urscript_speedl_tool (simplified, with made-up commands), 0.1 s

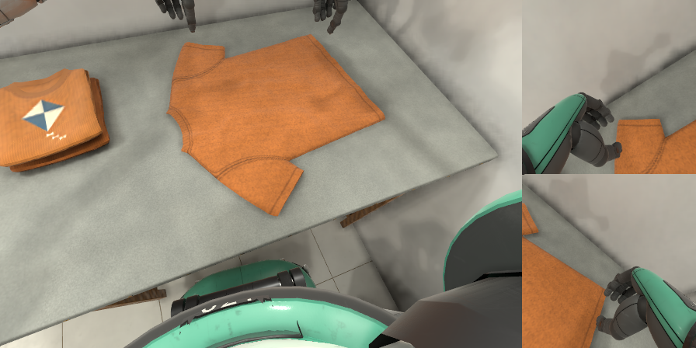R 169 322 560, 0 100 0, -42 0 91, 35, tips 15 22 124, 21 72 125, 4 72 125, -12 73 122, -27 75 109. L -145 312 527, 0 100 0, 42 0 -91, 35, tips 15 -22 124, 21 -72 125, 4 -72 125, -12 -73 122, -27 -75 109. Base. Head -14 53. Camera 1212, 5 90 43, 100 -5 0

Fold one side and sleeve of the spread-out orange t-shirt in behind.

right: speedl(in_tool([0.017, 0.077, 0.080, 0.00, -0.02, -0.05]), a=5)
right: rq_move(163)
right: set_thumb([0.000, 0.000, 0.000])
right: set_index([0.000, 0.000, 0.000])
right: set_middle([0.000, 0.000, 0.000])
right: set_ring([0.000, 0.000, 0.000])
right: set_little([0.000, 0.000, 0.000])
left: speedl(in_tool([0.016, -0.027, 0.101, 0.02, 0.01, -0.03]), a=5)
left: rq_move(161)
left: set_thumb([0.000, 0.000, 0.000])
left: set_index([0.000, 0.000, 0.000])
left: set_middle([0.000, 0.000, 0.000])
left: set_ring([0.000, 0.000, 0.000])
left: set_little([0.000, 0.000, 0.000])
set_base([0.000, 0.000, 0.00])
set_head([0.00, 0.00])
